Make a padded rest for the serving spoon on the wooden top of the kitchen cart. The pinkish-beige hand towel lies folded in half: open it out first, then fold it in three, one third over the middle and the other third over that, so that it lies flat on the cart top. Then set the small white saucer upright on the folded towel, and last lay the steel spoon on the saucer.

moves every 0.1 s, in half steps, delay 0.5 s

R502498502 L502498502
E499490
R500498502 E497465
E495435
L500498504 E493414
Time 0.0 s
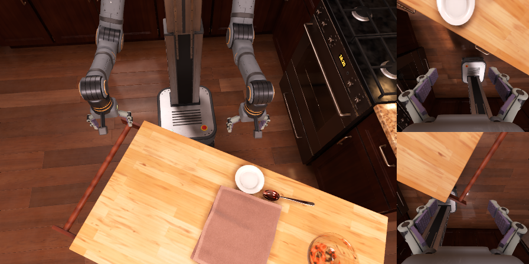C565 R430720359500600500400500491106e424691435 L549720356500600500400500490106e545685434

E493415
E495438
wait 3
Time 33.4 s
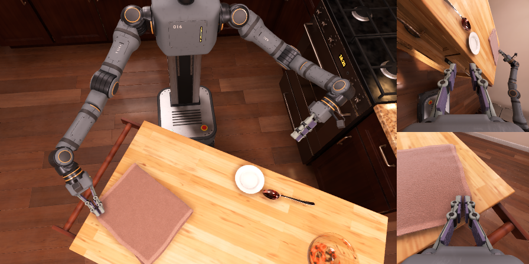C565 R416755291547559434419500442005e414721406 L603735356437557447437423492030e610735455

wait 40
R502486508
R504472510
R504460512
R504456512
R504466510
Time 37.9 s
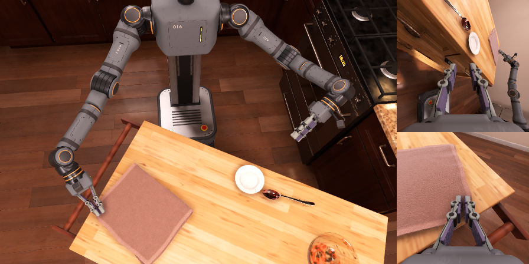C565 R416755291547559434419500442005e414722406 L603735356437557447437423492030e610735455

hold
hold
hold
hold
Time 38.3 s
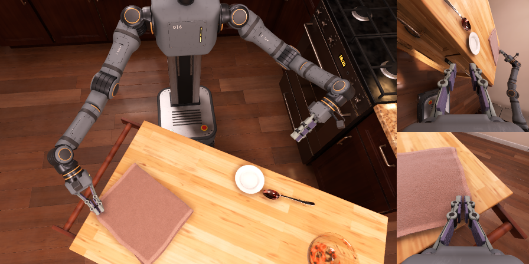C565 R416749292547559434419500442004e414724407 L603735356437557447437423491030e610735455

hold
R496508502
R494520500
R492528498
R494528498500502500521
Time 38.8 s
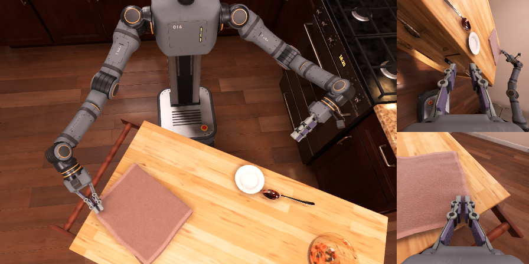C565 R417748292547559434419500442004e414724407 L603735356437557447437423491030e610735455

R494518502
hold
R498500506
R500494506
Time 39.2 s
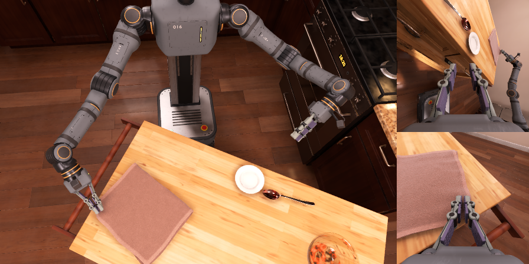C565 R416750291547559434419500442004e414723406 L603735356437557447437423491030e610735455

R500480506
R500466506
R500466506
hold
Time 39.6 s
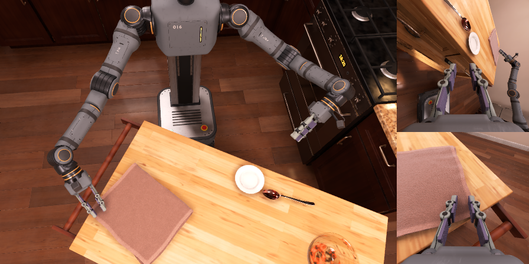C565 R415753291547559434418500442026e414723406 L603735356437557447437423491030e610735455

R500490504
hold
hold
hold
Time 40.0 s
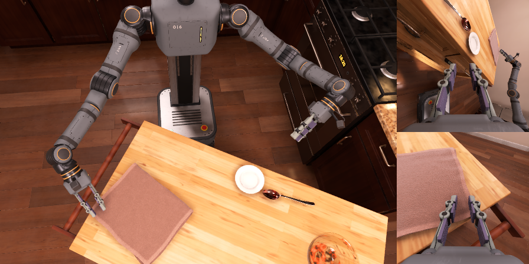C565 R415749291546559434418500443026e414722406 L603735356437557447437423491030e610735455

R492504500498506500503
R482510494494514498504
R478516490494516498500
R478520490494516496500
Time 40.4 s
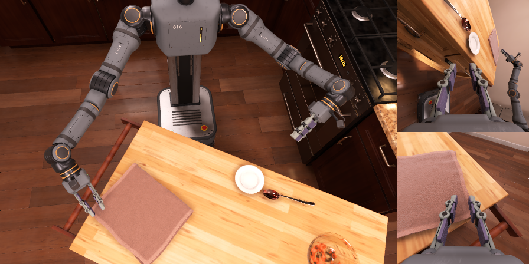C565 R415748291547559434418500442026e414722406 L603735356437557447437423491030e610735455

R486528494
R494532498
R498524500
R500512502
hold
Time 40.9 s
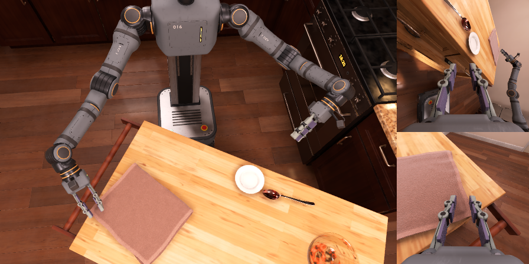C565 R413750289543557430415500448030e413724407 L603735356437557447437423491030e610735455

hold
hold
R500502504500500502490
R500502504500500502490
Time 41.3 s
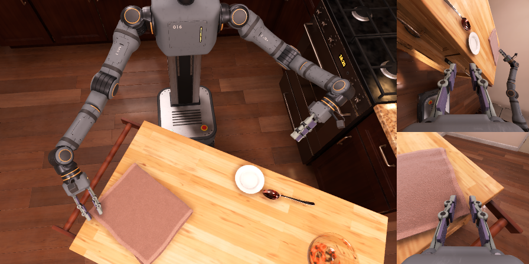C565 R411755288541556428413500450030e414724407 L603735356437557447437423491030e610735455

R500502504500500500490
R500502504500502500490
R498502504500502500490
R498502504500500502490 L498498502
R498502504500500502494
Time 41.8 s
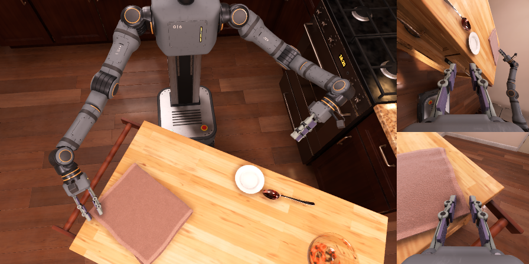C565 R412755288541556428413500450028e414725407 L603735356437557447437423491030e610735455

R498500506500500500495
hold
hold
hold
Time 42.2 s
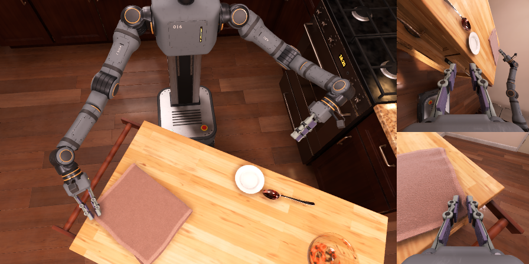C565 R412755288541556428413500451010e414725407 L603735356437557447437423491030e610735455

R500500504502500500490
hold
R500500504
hold
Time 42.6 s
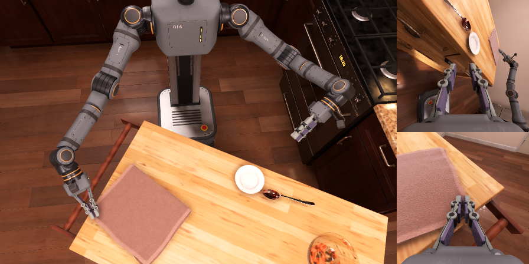C565 R412755288541555428413500451004e413726407 L603735356437557447437423491030e610735455

hold
R502484506500500502500
R504468510
R504456510
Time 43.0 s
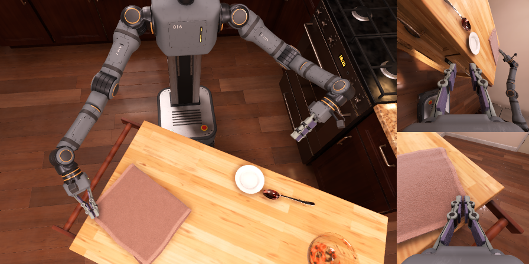C565 R412755288541556428413500451004e414725407 L603735356437557447437423492030e610735455

R506454512
R504466510
hold
hold
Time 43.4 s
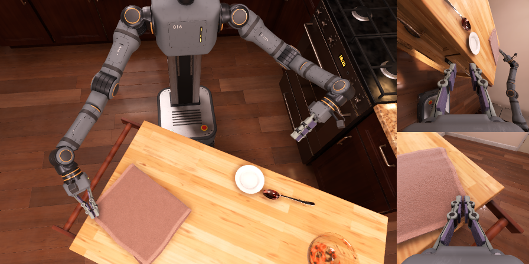C565 R412753289540557428413500451004e414726407 L603735356437557447437423491030e610735455

hold
hold
hold
R500496504
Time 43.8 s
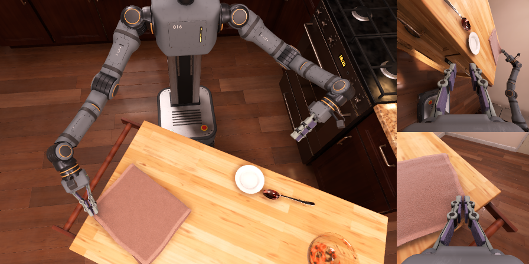C565 R412748290540556428413499451004e413727408 L603735356437557447437423492030e610735455

hold
hold
R500508504
R500520504
R500530504
R500530502500500500522
R500518504
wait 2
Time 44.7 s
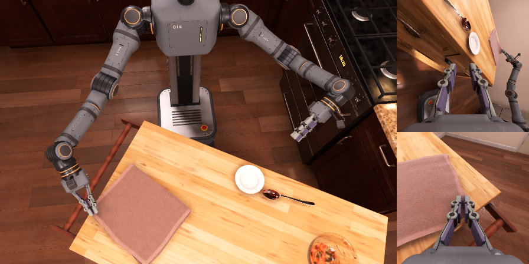C565 R413749290541556428413499451004e413727408 L603735356437557447437423491030e610735455

R498494506
R498480504
R498466504
R500466504
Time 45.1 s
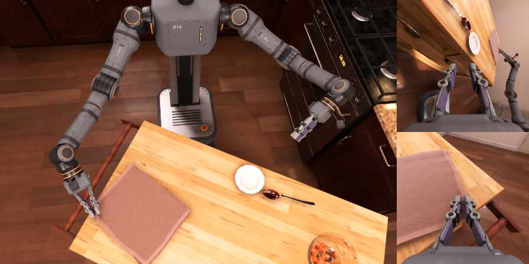C565 R413753289541556428413500451021e413728408 L603735356437557447437423491030e610735455

hold
hold
hold
hold
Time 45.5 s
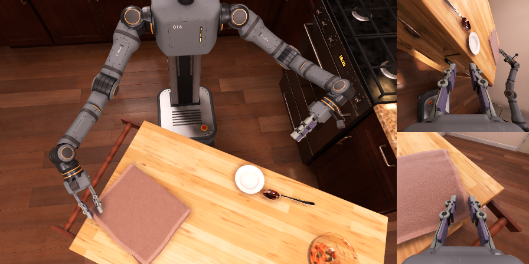C565 R412752290541556428413500451026e413728408 L603735356437557447437423491030e610735455

hold
R490502502496496504503
R482506502494492510504
R476514500492490512500
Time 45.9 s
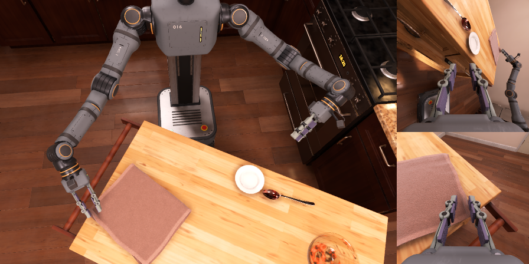C565 R412748290540556428413499451026e413728408 L603735356437557447437423491030e610735455

R480520502492492510500
R486526502
R494530502498498504500
R498524502
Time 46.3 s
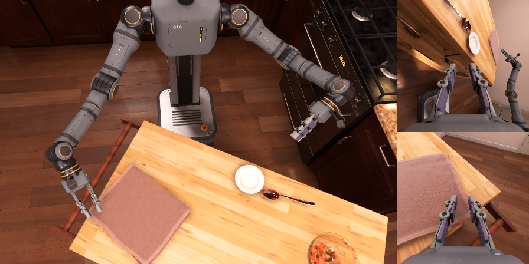C565 R411749290541556428414496448030e412727408 L603735356437557447437423491030e610735455

hold
hold
hold
hold
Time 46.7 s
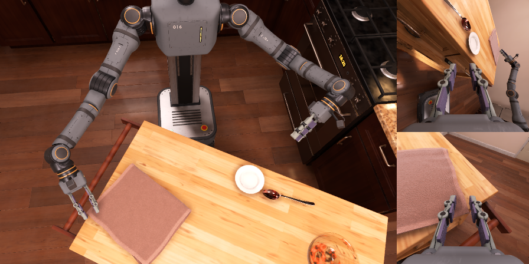C565 R409753289541556428416492446030e412725408 L603735356437557447437423491030e610735455

R500500504500500500470
hold
hold
hold
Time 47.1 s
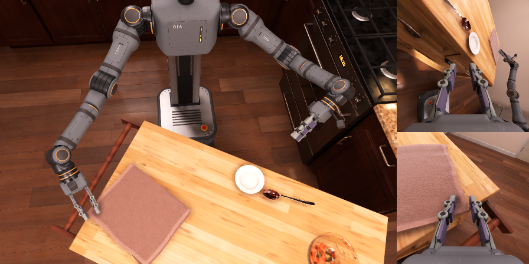C565 R409754289541556428416491446030e412724407 L603735356437557447437423491030e610735455

hold
hold
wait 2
R502482506502504496500
R502466508506508492500
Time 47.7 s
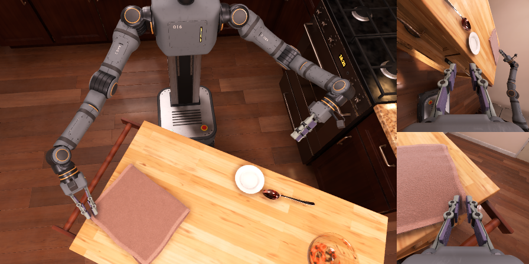C565 R409754289541556428416491446004e412724407 L603735356437557447437423491030e610735455

R504454510508510488500
R504454510506510488500
R504468510
hold
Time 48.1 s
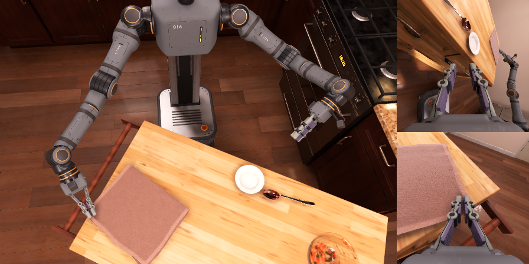C565 R409754289541556428416492446003e412724407 L603735356437557447437423491030e610735455

R500492504502500498500
hold
hold
hold
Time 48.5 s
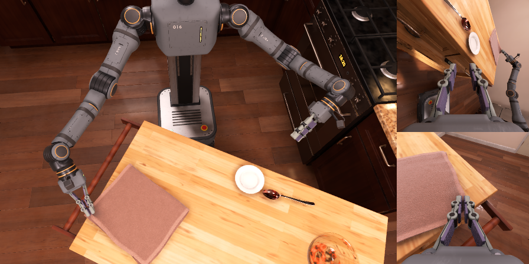C565 R409748290540556428413499451003e412726408 L603735356437557447437423492030e610735455

hold
R508478514502500500500
R516458526506500502500
R526434540510498506500
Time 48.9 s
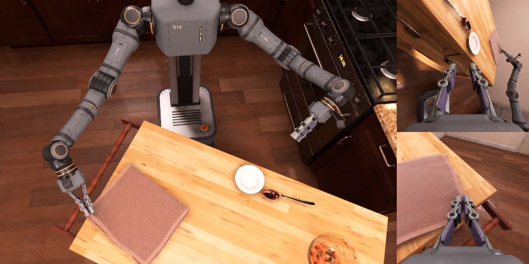C565 R409747290541557428413500451003e412725408 L603735356437557447437423491030e610735455

R534420552512496506500
R543414564514494508500
R551414574514494506500
R561422587514494506500
R567434595512494506500
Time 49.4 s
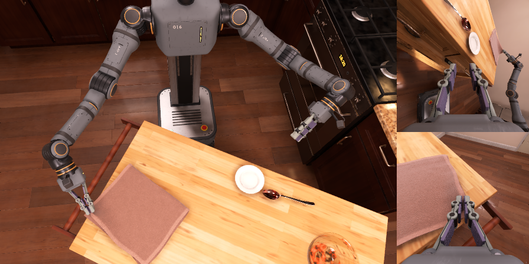C565 R411744292540558429413500451003e411727409 L603735356437557447437423491030e610735455

R573450603512494506500
R575464607510494504500
R577482611510494504500
R579496613508494502500
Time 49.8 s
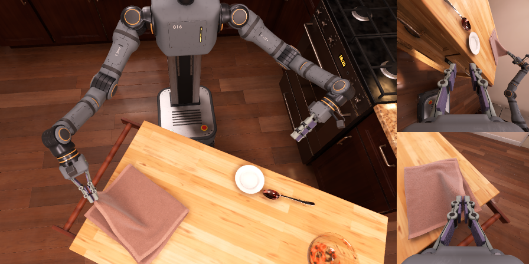C565 R418731301539565434414499449003e411731410 L603735356437557447437423491030e610735455

R579508613508492502500
R579518611508492502500
R577528611508492502500
R575536609506492502500
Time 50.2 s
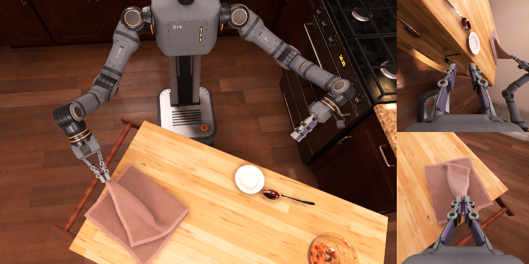C565 R429723317537569438415499447003e411738414 L603735356437557447437423491030e610735455

R573544607504492500500
R571548605504492500500
R569556603504492500500
R569560601504492498500
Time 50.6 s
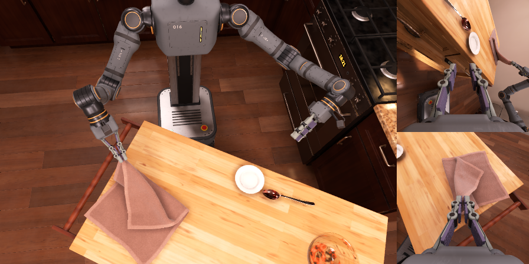C565 R442724334538572442417499445003e411746419 L603735356437557447437423491030e610735455

R567566599502492498500
R565568597
R561566589500492498500
R553562580
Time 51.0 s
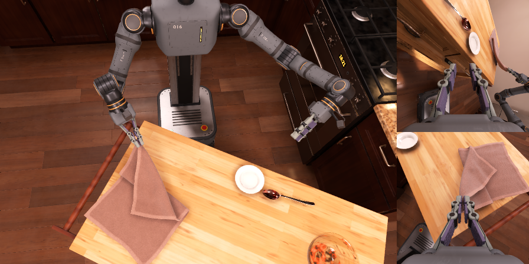C565 R455732353539573444419499442003e415757427 L603735356437557447437423491030e610735455

R543554566500494500500
R534546554500496500522
R520530536
R508514522
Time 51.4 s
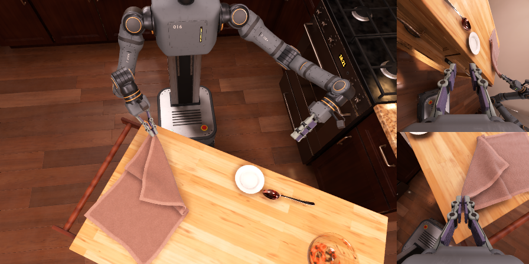C565 R465741366541573446420500439003e427769440 L603735356437557447437423491030e610735455

hold
R496496504
R492476496498502498500
R486454486496506496500
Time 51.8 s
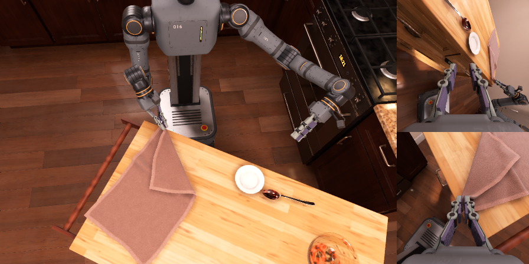C565 R473751377543573446422500437004e446776454 L604735356437557447437423491030e610735455

R480438460494514494500
R475434432494522494497
R477448404496530496500
R479466386500536500495
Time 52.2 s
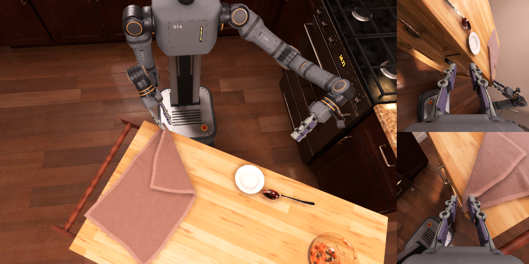C565 R473751378543573447422500437025e448776454 L603735356437557447437423491030e610735455

R483482378504540502500
R485492374506542504500
R485498374508542504500
R485502374508542504500
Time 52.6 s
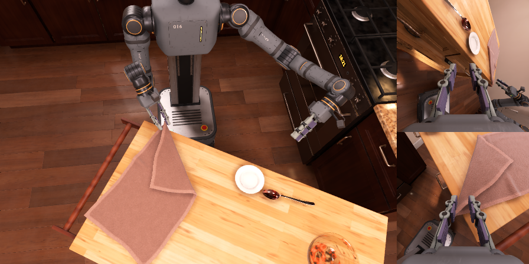C565 R470742371540570442418500443024e442772442 L603735356437557447437423491030e610735455

R483510378508542504500
R485516386506540504497
R487522406504534502500
R489524430502526502500
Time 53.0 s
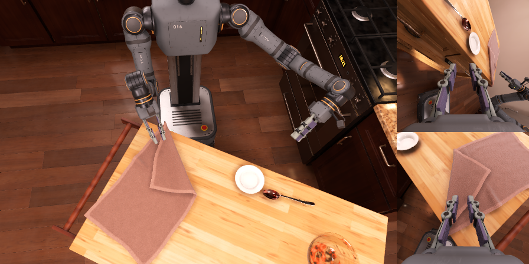C565 R468739351527572437408501462020e452764431 L604735356437557447437423491030e610735455

R492518460500516500500
R494510482
hold
hold
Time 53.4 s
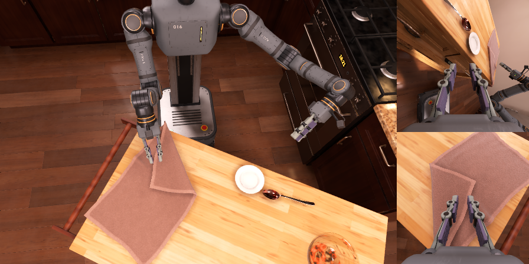C565 R465741331511576436401501483018e455756422 L603735356438557447437423491030e610735455

hold
hold
hold
hold
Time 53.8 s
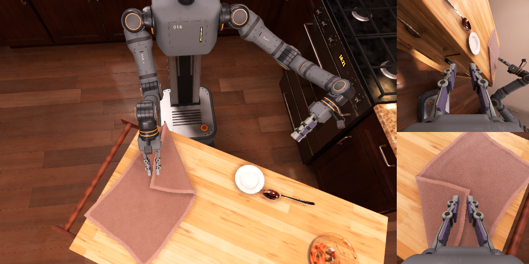C565 R464744324505577436400500492017e456755421 L603735356437557447437423491030e610735455

hold
R496500500
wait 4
R494510486500494504508
R492524474498488508512
